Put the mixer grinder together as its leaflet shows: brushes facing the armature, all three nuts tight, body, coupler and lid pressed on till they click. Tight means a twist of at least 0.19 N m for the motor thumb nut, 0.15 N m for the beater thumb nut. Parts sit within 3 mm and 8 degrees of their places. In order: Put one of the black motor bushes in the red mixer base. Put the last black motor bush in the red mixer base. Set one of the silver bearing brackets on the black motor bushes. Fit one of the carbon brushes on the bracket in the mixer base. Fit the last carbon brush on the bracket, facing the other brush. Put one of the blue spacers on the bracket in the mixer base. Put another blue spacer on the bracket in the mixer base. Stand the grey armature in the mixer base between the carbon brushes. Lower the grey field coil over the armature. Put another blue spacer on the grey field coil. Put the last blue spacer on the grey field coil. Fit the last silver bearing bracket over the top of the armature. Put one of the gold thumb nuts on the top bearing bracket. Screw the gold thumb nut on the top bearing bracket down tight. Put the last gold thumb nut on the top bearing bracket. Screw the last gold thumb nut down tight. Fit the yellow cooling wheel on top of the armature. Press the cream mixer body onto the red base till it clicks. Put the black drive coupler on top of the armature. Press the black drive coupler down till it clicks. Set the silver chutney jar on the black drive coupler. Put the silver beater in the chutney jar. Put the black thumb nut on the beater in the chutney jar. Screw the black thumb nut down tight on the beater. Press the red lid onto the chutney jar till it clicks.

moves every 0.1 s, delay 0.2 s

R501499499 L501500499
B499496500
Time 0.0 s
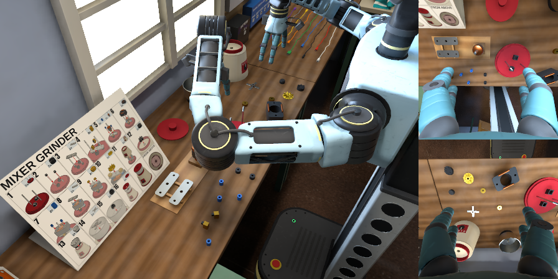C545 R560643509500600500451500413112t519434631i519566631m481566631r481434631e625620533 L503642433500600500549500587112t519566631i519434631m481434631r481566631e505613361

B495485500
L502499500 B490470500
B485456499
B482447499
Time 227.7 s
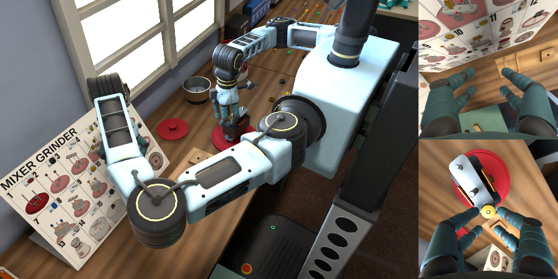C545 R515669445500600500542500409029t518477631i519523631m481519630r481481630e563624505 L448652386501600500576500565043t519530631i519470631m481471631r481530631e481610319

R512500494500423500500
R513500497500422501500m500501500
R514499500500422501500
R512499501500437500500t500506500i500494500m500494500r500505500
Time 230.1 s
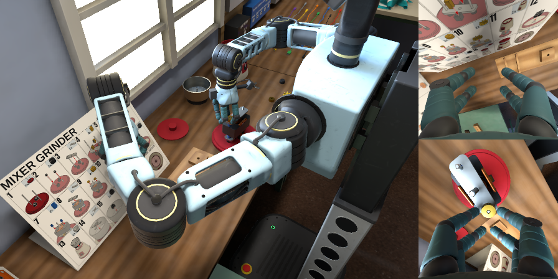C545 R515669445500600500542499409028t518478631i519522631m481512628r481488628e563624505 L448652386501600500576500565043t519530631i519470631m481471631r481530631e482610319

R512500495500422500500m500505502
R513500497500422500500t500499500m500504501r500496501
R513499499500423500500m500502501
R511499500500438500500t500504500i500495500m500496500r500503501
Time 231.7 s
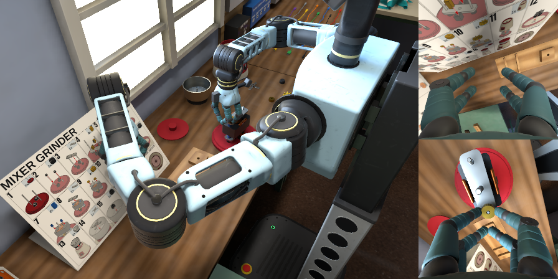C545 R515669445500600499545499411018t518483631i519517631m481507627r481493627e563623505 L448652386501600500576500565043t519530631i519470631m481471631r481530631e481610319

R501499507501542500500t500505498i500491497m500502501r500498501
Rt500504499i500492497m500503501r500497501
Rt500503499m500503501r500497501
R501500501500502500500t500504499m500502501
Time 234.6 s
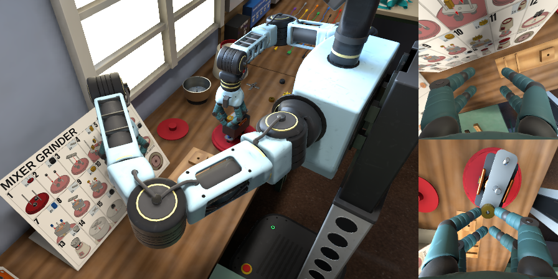C545 R517669443500600500590500455018t518482630i519517630m481508627r481493627e562621505 L448652386501600500576500565043t519530631i519470631m481471631r481530631e481610319

R497500512500578500500
R499500512500573500500t500505498i500491497m500499499r500501499
R500500508500550500500t500502500i500497499m500499500r500501500
R501499503500520500500t500499500i500501500m500501500r500499500
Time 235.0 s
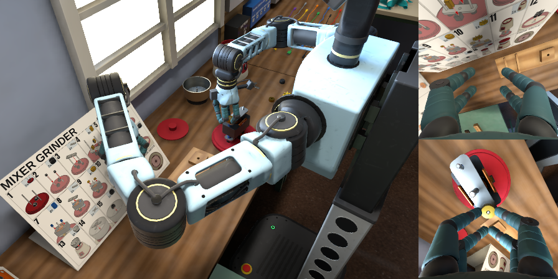C545 R515669446500600499525500403018t518483630i519517631m481507628r481493628e563624505 L448652386501600500576500565043t519530631i519470631m481471631r481530631e482610319

R501499497500482500500t500496500i500503500m500503500r500497500
R502499493500453500500t500495500i500504500m500505500r500495500
R503500490500434500500
R505499489500426501500t500499500m500506501r500494501
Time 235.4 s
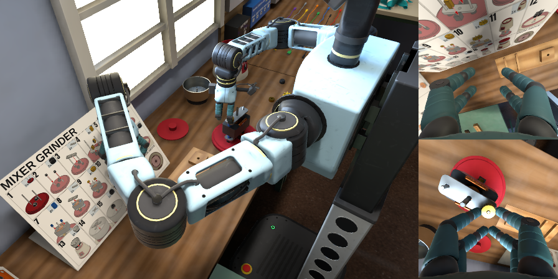C545 R515669448500600499489499401022t518481631i519520631m481508628r481492628e564625505 L448652386501600500576500565043t519530631i519470631m481471631r481530631e481610319

R508500490500423501500m500508502r500492502
R510499491500422501500t501500500m500508502r500491502
R512499493500422500500m500507502r500493502
R513500495500422500500m500505502r500495502
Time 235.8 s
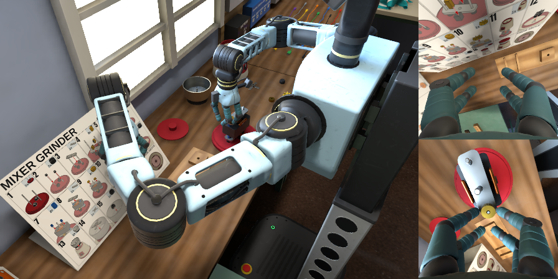C545 R515669445500600500560500420028t518478631i519522631m481514628r481486628e563623505 L448652386501600500576500565043t519530631i519470631m481471631r481530631e482610319

R513500498500423500500
R513500500500427500500t500504500i500496500m500497501r500503501
R509500501500450500500
R505499501500480500500i500496500r500504500
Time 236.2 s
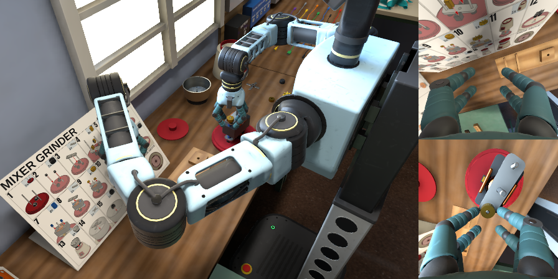C545 R519669443500600500600500493028t519478631i519523631m481521631r481479631e563620505 L448652386501600500576500565043t519530631i519470631m481471631r481530631e481610319

R498499500500518500500t499500500i500499500m500499500r500501500
R494499500500547500500t500503499i500495498m500495498r500505498
R491500500500566500500t500506498i500490497m500490497r500510497
R490500502500574500500t500508498i500488496m500488496r500512496
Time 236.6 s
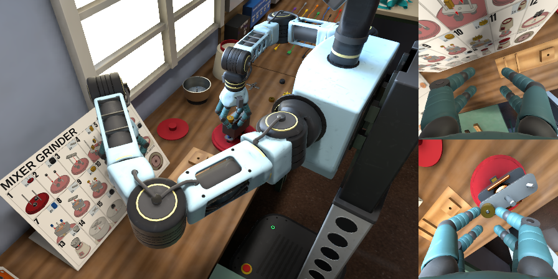C545 R520669443500600500596500528023t519480631i519519631m481518631r481482631e563619506 L448652386501600500576500565043t519530631i519470631m481471631r481530631e481610319

R490500504500577500500t500507498
R491499507500578500500t500508498i500488497m500494498r500506498
R493499509500578500500i500488496r500504498
R495500511500578500500t500508498m500497499r500503499
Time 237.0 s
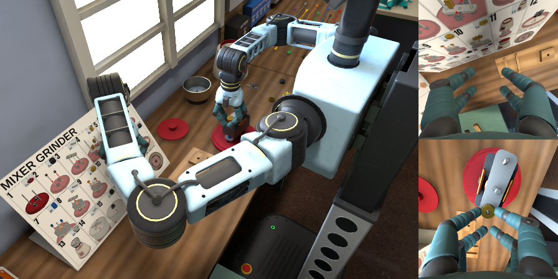C545 R517669443500600500590499455018t518482630i519517630m481508628r481492628e562621505 L448652386501600500576500565043t519530631i519470631m481471631r481530631e481610319

R497500512500578500500m500498499r500502499
R499500512500574500500t500506498i500490497m500499500r500501500
R501500509501554500500t500505498i500491497m500501500r500499500
R501500505501531500500t500504499i500493498m500502501r500498501
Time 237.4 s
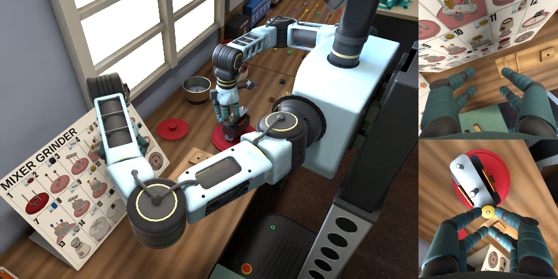C545 R515669446500600499525499403018t518483631i519517631m481507628r481493628e563624505 L448652386501600500576500565043t519530631i519470631m481471631r481530631e481610319

Rt500503499i500494498m500503501r500497501
hold
hold
Rt500504499i499492498m500500501r500500501
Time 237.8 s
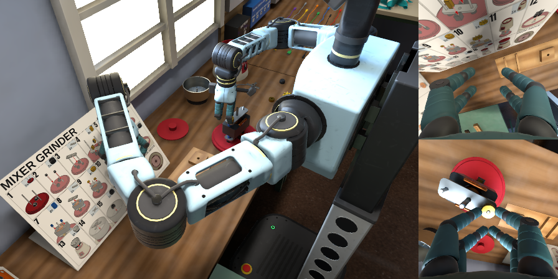C545 R515669448500600500478500402019t518483631i519518631m481508628r481492628e564625505 L448652386501600500576500565043t519530631i519470631m481471631r481530631e481610319

R501500500500498500500t500502500i500496499m500499500r500501500
R501500499500494500500t500499500i500501500m500499500r500501500
R501500497500480500500t500498500i500502500m500502500r500498500
R501500494500459501500t500496500i500504500m500505500r500495500
R503500491500440501500t500496500i500504500
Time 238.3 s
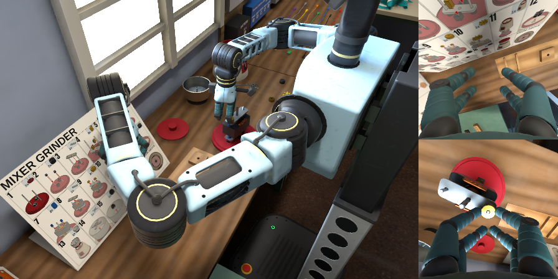C545 R515669448500600500479500402020t518482631i519518631m481509629r481491629e564625505 L448652386501600500576500565043t519530631i519470631m481471631r481530631e481610319

R505500489500428501500t500498500
R507500489500424500500i500501500m500506501r500494501
R509500490500423500500m500507501r500493501
R510499492500423500500m500507502r500493502
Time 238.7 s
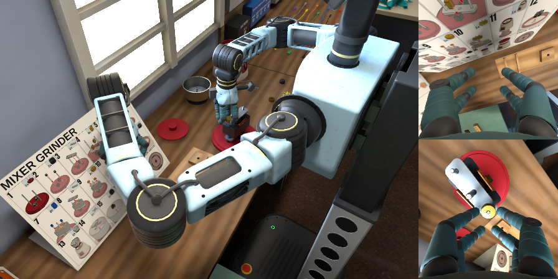C545 R515669446500600500532500405028t518478631i519522631m481514629r481487629e563623505 L448652386501600500576500565043t519530631i519470631m481471631r481530631e481610319

R512499495500422500500m500505501r500495501
R513499497500422500500t500499500
R514499500500422500500m500502500
R512500501500437500500t500505500i500495500m500496500r500504500
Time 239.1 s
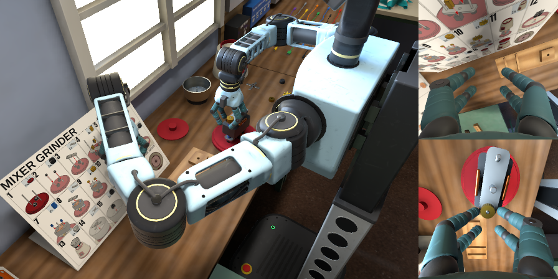C545 R517669443500600500592500462028t518478631i519523631m481520631r481480630e562621505 L448652386501600500576500565043t519530631i519470631m481471631r481530631e481610319

R507500501500464500500t500505500
R501500500500500500500i500495500
R496499499500534500500t500501500i500498500m500499500r500501500
R492499500500558500500t500504498i500494497m500495498r500505498
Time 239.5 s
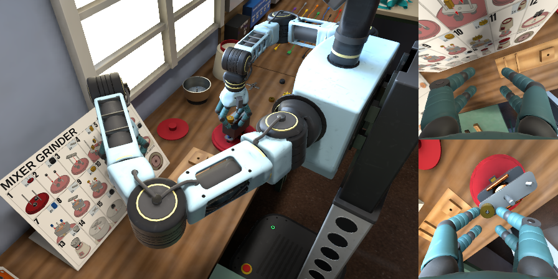C545 R521669443500600500595500532023t518480631i519520631m481519631r481481631e564619506 L448652386501600500576500565043t519530631i519470631m481471631r481530631e481610319

R490500501500571500500t500507497i500489496m500491497r500509497
R490500503500576500500t501508497i500488495m500490496r500510496
R491499506500577500500i500489496
R492499508500578500500t500508498i500487496m500495499r500505499
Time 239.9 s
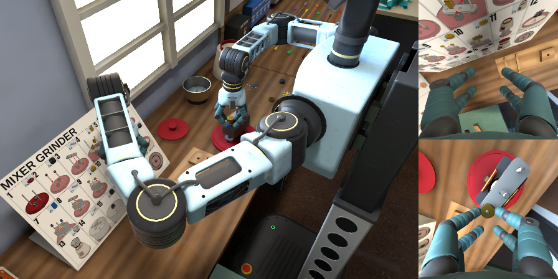C545 R518669443500600500599500485020t518481631i519518631m481514629r481486629e563620505 L448652386501600500576500565043t519530631i519470631m481471631r481530631e482610319

R494499510500578500500i500488496
R497499511500578500500m500498500
R499499512500578500500
R500499510500563500500t500504499i500494498m500499500r500501500
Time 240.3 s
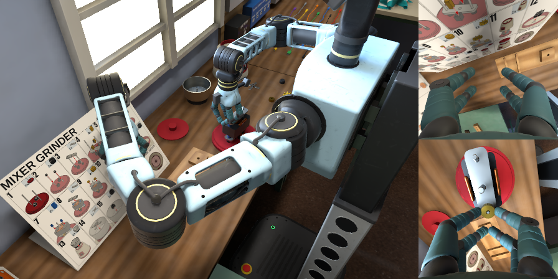C545 R515669445500600500554500416019t518482631i519517631m481507627r481493627e563623504 L448652386501600500576500565043t519530631i519470631m481471631r481530631e481610319

R501499506500536500500t501500500i500499500m500500499r500500499
R501499500500500500500t500498500i500502500m500502500r500498500
R502499495500466500500t500496500i500504500m500505500r500495500
R503500491500442500500
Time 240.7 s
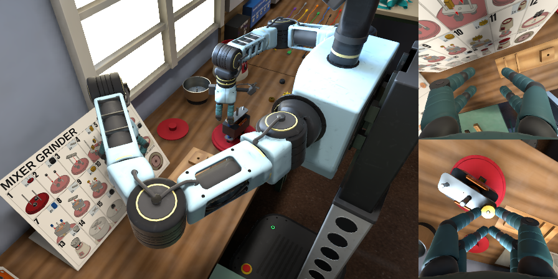C545 R515669448500600500486500401020t518482631i519518631m481507628r481493628e564625505 L448652386501600500576500565043t519530631i519470631m481471631r481530631e482610319

R504500489500429501500t500498500i500502500m500506501r500494501
R507500489500424501500m500508502r500492502
R509499491500423501500m500508503r500492503
R511499493500423500500i500501500m500507502r500492502
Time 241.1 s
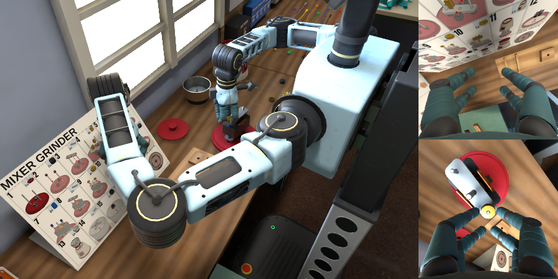C545 R515669446500600500533500405027t518478631i519522631m481512628r481488628e563623505 L448652386501600500576500565043t519530631i519470631m481471631r481530631e482610319

R512499495500423500500m500505502r500495502
R513500497500422500500m500504501r500496501
R513500499500422500500
R511500500500437500500t500504500i500495500m500496500r500504500
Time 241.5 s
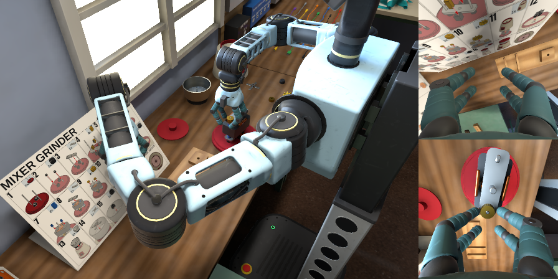C545 R518669443500600500592500462028t518478631i519522631m481520630r481480630e563621505 L448652386501600500576500565043t519530631i519470631m481471631r481530631e481610319

R507499501500464500500
R501499500500499500500t500504500
R496499500500534500500t500501500m500499500r500501500
R492500500500558500500t500504498i500494498m500495498r500505498
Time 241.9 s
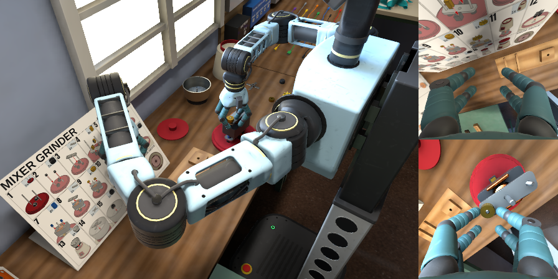C545 R521669443500600500595500532023t518480631i519520631m481519631r481481631e564619506 L448652386501600500576500565043t519530631i519470631m481471631r481530631e481610319

R490500501500571500500m500495498r500505498
R490500503500576500500t500504498i500493497m500494497r500506497
R491499506500577500500t500505499i500492497m500495498r500505498
R492499508500578500500i500491496m500495498r500505498
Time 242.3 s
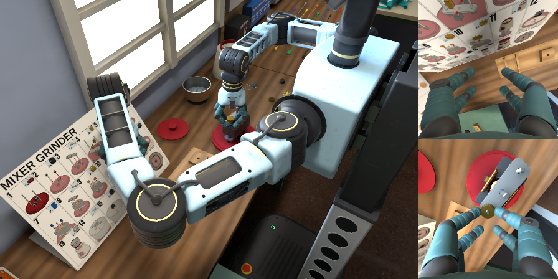C545 R518669443500600500599500485020t518482630i519518631m481515630r481485630e563620505 L448652386501600500576500565043t519530631i519470631m481471631r481530631e482610319

R494499510500578500500t501506498i500490496m500495498r500505498
R496500511500578500500m500497499r500503499
R498499512501578500500t501508497i500488496m500496499r500504499
R500499511501565500500t500508498
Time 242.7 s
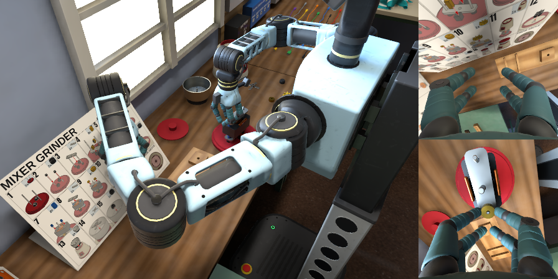C545 R515669445500600499554499416019t518482630i519517630m481509627r481490627e563623505 L448652386501600500576500565043t519530631i519470631m481471631r481530631e481610319

R502499507500542500500m500498500r500502500
hold
R501499501500507500500
hold
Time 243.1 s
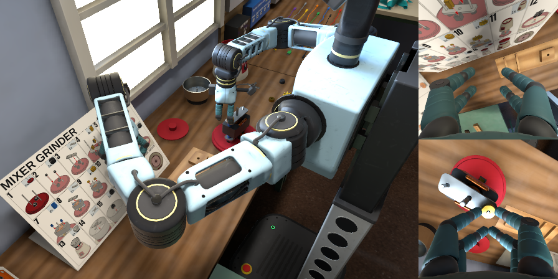C545 R515669448500600500484500401018t519483630i519518630m481507627r481493627e564625505 L448652386501600500576500565043t519530631i519470631m481471631r481530631e482610319

hold
hold
R501499500500496501500t500505499i500491497m500499500r500501500
R501499498500489501500t500502499i500497499m500499500
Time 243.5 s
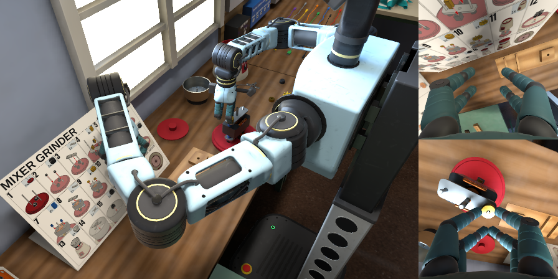C545 R515669448500600500478500403018t518483630i519518630m481507627r481493627e565625505 L448652386501600500576500565043t519530631i519470631m481471631r481530631e482610319

R501499495500469500500t500499500i500501500m500501500r500499500
R501499492500449500500t500497500i500503500m500503500r500497500
R503499490500433500500t500496500i500504500m500505500r500495500
R505499489500426500500m500504500r500496500
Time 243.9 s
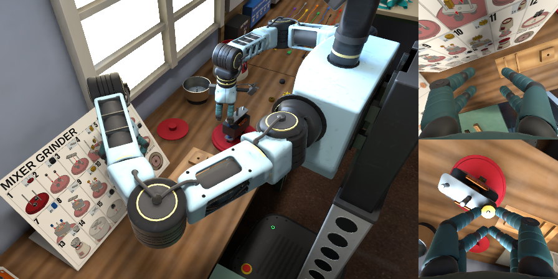C545 R515669448500600500496500400021t519482631i519519631m481508627r481492628e564625505 L448652386501600500576500565043t519530631i519470631m481471631r481530631e482610319

R508500490500423500500
R510499491500423500500i500501500m500507502r500493502
R512500493500422500500m500508502r500492502
R513500495500422500500m500509503r500492503
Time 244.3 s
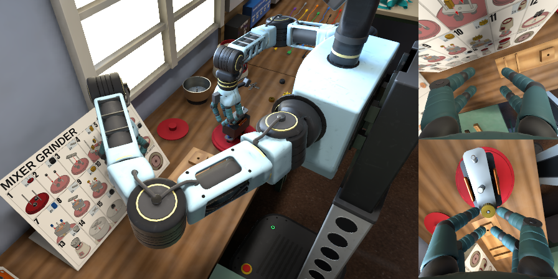C545 R516669444500600500568500427028t519478631i519522631m481512628r481488628e562622504 L448652386501600500576500565043t519530631i519470631m481471631r481530631e482610319

R513499498500422500500r500494502
R513499500500427500500t500504501i500496501m500499502r500501502
R510499501500450500500
R505500501499480500500t500504500i500496500
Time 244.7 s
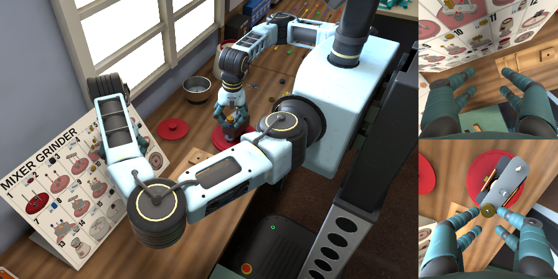C545 R519669443500600500600500504028t519478631i519522631m481520630r481480630e563620505 L448652386501600500576500565043t519530631i519470631m481471631r481530631e481610319

R498500500499518500500t500502499i500498499m500498499r500502499
R493500500500548500500t500505497i500493497m500494497r500506497
R491500501500566500500t500507497i500490496m500490496r500510496
R490499502500574500500t500507497i500488496m500490496r500510496
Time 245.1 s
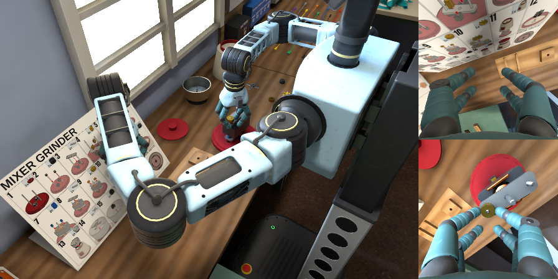C545 R520669443500600500597500522022t518481631i519519631m481517631r481483631e563619506 L448652386501600500576500565043t519530631i519470631m481471631r481530631e481610319

R491499504500577500500t500506498
R491499507500578500500t500507498i500488496m500495498r500505498
R493499509500578500500t500508498
R495499510500578500500m500498500r500502500
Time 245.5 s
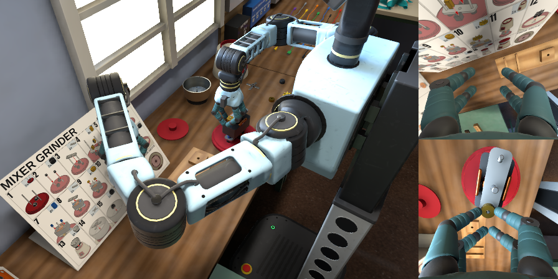C545 R517669443500600500584500446018t518483630i519517630m481507627r481493627e562621505 L448652386501600500576500565043t519530631i519470631m481471631r481530631e481610319

R497499511500578500500
R499499511500573500500t500506499i500491498m500499500
R501500508500550500500t500502499i500497499r500501499
R501500503500520500500t500499500i500501500m500501500r500499500
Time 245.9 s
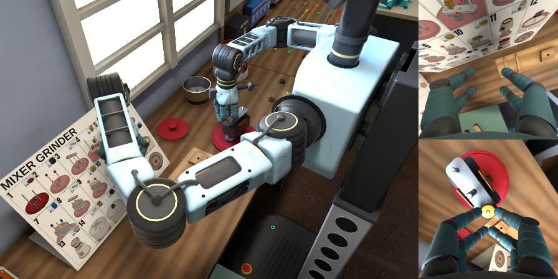C545 R515669447500600499515499401018t518483630i519517630m481507627r481493627e563623505 L448652386501600500576500565043t519530631i519470631m481471631r481530631e482610319

R501500497501482500500t500497500i500503500m500503500r500497500
R501499493500453500500t500496500i500503500m500504500r500496500
R503499490500434500500
R506499489500426500500i500501500
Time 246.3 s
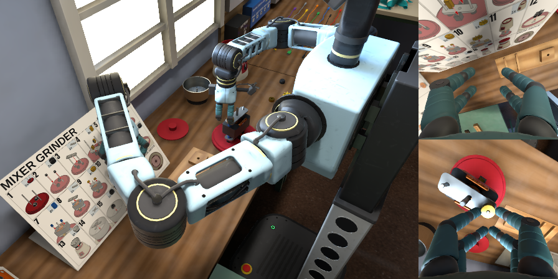C545 R514669447500600500496500400023t518481631i519520631m481509627r481491627e564624505 L448652386501600500576500565043t519530631i519470631m481471631r481530631e482610319

R509500490500423500500m500507502r500493502
R510499491500423501500i500501500m500509503r500491503
R511500494500422501500m500509503r500491503
R513500496500422500500m500507502r500493502
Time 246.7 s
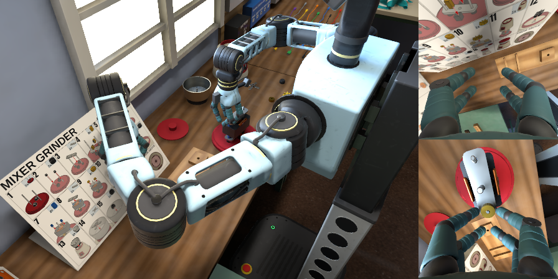C545 R516669444500600500568500427027t518478631i519521631m481513628r481487628e562622504 L448652386501600500576500565043t519530631i519470631m481471631r481530631e482610319

R513500498500422500500i500501500
R513499500500427500500t500504501i500496500m500497501r500503501
R509499501500450500500
R505499501500480500500t500504500i500495500
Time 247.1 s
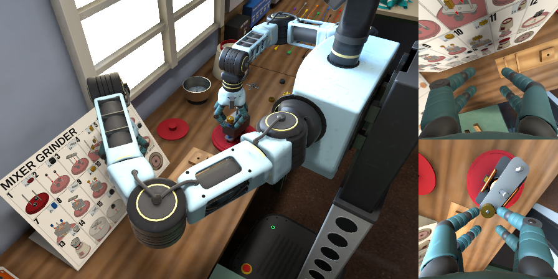C545 R519669443500600500600500504028t518478631i519522631m481521631r481479631e563620505 L448652386501600500576500565043t519530631i519470631m481471631r481530631e481610319

R498500500500518500500t500501499i500498499m500498499r500502499
R494500499500548500500t500504498i500494498m500494498r500505498
R491500500500566500500t500507497i500490496m500491496r500509496
R490499502500574500500t500508497i500489496m500490496r500509496
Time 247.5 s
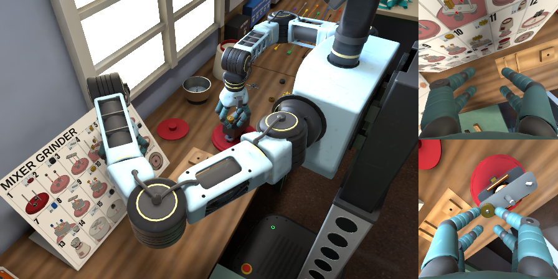C545 R520669443500600500597500522022t518480631i519519631m481517631r481483631e563619506 L448652386501600500576500565043t519530631i519470631m481471631r481530631e481610319

R490499505500577500500r500507497
R491499507500578500500t501508498i500488496m500495498r500505498
R493499509500578500500
R495499510500578500500r500502500
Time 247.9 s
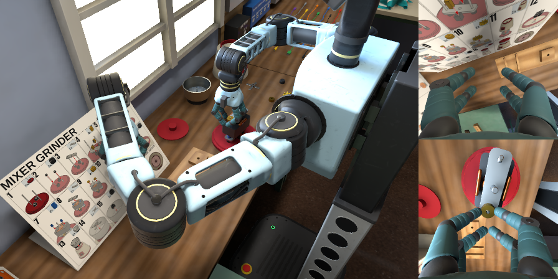C545 R517669443500600500584500446019t518482630i519517630m481507627r481492627e562621505 L448652386501600500576500565043t519530631i519470631m481471631r481530631e481610319

R498499512500577500500t500507498
R499499512500574500500
R501499509500554500500
hold
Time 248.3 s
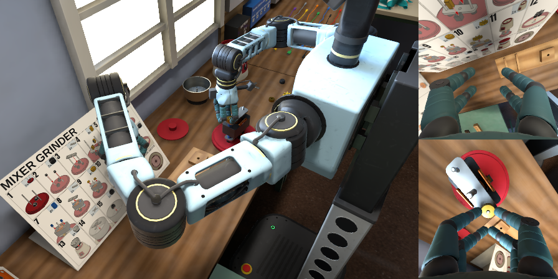C545 R515669447500600499515499401018t519483630i519517630m481507627r481493627e563623505 L448652386501600500576500565043t519530631i519470631m481471631r481530631e482610319

hold
R501499501501504500500t500506498i500490496m500500501r500500501
Rt500503499i500494498m500504502r500496501
Rt500502500i500495499m500505502r500495502
